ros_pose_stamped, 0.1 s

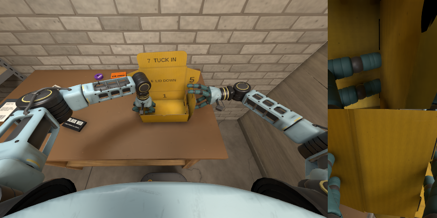R 476 -133 990, 1 98 -21, 0 21 98, 112, tips 18 -68 130, 19 66 131, -19 66 131, -19 -69 130. L 480 109 865, 0 7 -100, 1 100 7, 3, tips 19 13 106, 19 -7 105, -19 -7 105, -19 13 106. Base. Head 0 55. Camera 125 -1 1401, 57 0 -82, 0 -100 0
right_pose: {position: {x: 0.4756, y: -0.1328, z: 0.9900}, orientation: {x: 0.003, y: 0.777, z: 0.630, w: 0.004}}
right_gripper: {position: 0.1117}
right_thumb: {thumb_x: 0.0183, thumb_y: -0.0678, thumb_z: 0.1301}
right_index: {index_x: 0.0186, index_y: 0.0664, index_z: 0.1313}
right_middle: {middle_x: -0.0186, middle_y: 0.0663, middle_z: 0.1313}
right_ring: {ring_x: -0.0186, ring_y: -0.0692, ring_z: 0.1303}
left_pose: {position: {x: 0.4797, y: 0.1088, z: 0.8650}, orientation: {x: 0.004, y: 0.999, z: 0.035, w: 0.000}}
left_gripper: {position: 0.0031}
left_thumb: {thumb_x: 0.0186, thumb_y: 0.0128, thumb_z: 0.1063}
left_index: {index_x: 0.0186, index_y: -0.0065, index_z: 0.1049}
left_middle: {middle_x: -0.0186, middle_y: -0.0066, middle_z: 0.1050}
left_ring: {ring_x: -0.0186, ring_y: 0.0127, ring_z: 0.1058}
base: {forward: 0.0000, left: 0.0000, turn_left: 0.000}
head: {pan: -0.002, tilt: 0.963}

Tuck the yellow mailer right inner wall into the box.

right_pose: {position: {x: 0.4758, y: -0.1311, z: 0.9913}, orientation: {x: 0.003, y: 0.775, z: 0.632, w: 0.003}}
right_thumb: {thumb_x: 0.0188, thumb_y: -0.0653, thumb_z: 0.1317}
right_index: {index_x: 0.0186, index_y: 0.0666, index_z: 0.1312}
right_middle: {middle_x: -0.0186, middle_y: 0.0664, middle_z: 0.1312}
right_ring: {ring_x: -0.0186, ring_y: -0.0664, ring_z: 0.1314}
left_pose: {position: {x: 0.4796, y: 0.1082, z: 0.8630}, orientation: {x: 0.004, y: 0.999, z: 0.035, w: -0.002}}
left_gripper: {position: 0.0000}
left_thumb: {thumb_x: 0.0186, thumb_y: 0.0039, thumb_z: 0.0985}
left_index: {index_x: 0.0186, index_y: 0.0016, index_z: 0.0996}
left_middle: {middle_x: -0.0186, middle_y: 0.0024, middle_z: 0.0996}
left_ring: {ring_x: -0.0186, ring_y: 0.0003, ring_z: 0.0955}
base: {forward: 0.0000, left: -0.0001, turn_left: 0.000}
head: {pan: -0.005, tilt: 0.962}
